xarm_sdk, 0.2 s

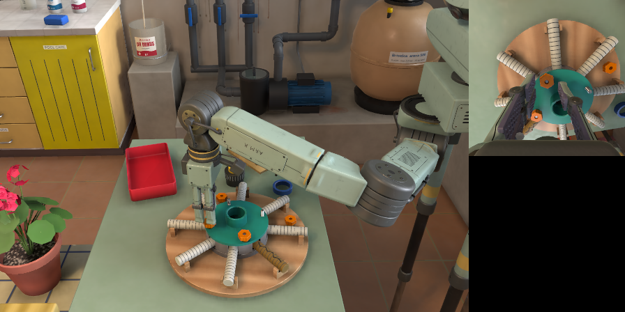R 733 176 119, 0 0 -100, -20 -98 0, 37. Base. Camera 626 929 775, 5 -83 -56, -100 -4 -2
arm.set_servo_cartesian([732.9, 176.2, 119.2, 179.9, 0.0, -11.4])
arm.set_gripper_position(265)
base.move(0.0, 0.0, 0.0)

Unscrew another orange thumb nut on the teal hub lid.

arm.set_servo_cartesian([732.8, 176.2, 108.5, 179.9, 0.0, -13.9])
